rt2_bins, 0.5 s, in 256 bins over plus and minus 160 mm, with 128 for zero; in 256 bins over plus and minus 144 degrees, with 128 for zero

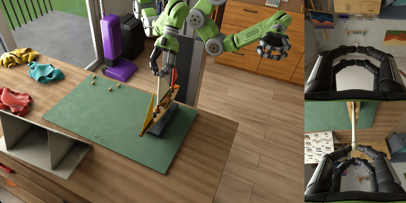R 522 110 342, 62 1 -79, 1 100 2, 9, tips 18 -13 146, 18 12 147, -18 6 145, -18 -6 146. L 342 483 439, 100 1 -8, -1 100 -1, 0, tips 18 9 130, 18 -4 130, -18 -7 130, -18 6 130. Base. Camera 1239 441 935, -65 -32 -69, -46 89 1

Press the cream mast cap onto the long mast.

0 128 128 127 128 128 128 255 128 128 128 128 128 128 128 128 128 128 128 128 128 128 128 128 128 128 255 128 128 128 128 128 128 128 128 128 128 128 128 128 128 128
